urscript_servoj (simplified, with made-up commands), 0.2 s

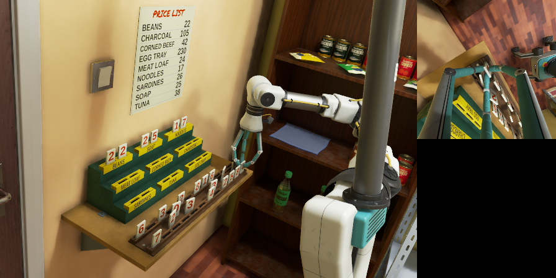R joints 126 69 -104 119 100 -92 -82, 557 -350 48, 0 0 -100, -66 75 0, 11, tips 0 -12 199, 10 6 199, -10 6 199. Torso joints 179. Base. Camera -80 733 711, 54 -72 -43, -74 -65 17
servoj([2.1929, 1.2008, -1.8216, 2.0748, 1.7428, -1.6070, -1.4347])
rq_move(239)
set_thumb([0.000, -0.012, 0.199])
set_index([0.010, 0.006, 0.199])
set_middle([-0.010, 0.006, 0.199])
set_torso([0.179])
set_base([0.000, 0.000, 0.0000])

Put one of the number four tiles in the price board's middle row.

servoj([2.2201, 1.2000, -1.8458, 2.0761, 1.7496, -1.6011, -1.4358])
rq_move(250)
set_thumb([0.000, -0.008, 0.199])
set_index([0.006, 0.004, 0.199])
set_middle([-0.006, 0.004, 0.199])
set_torso([0.177])
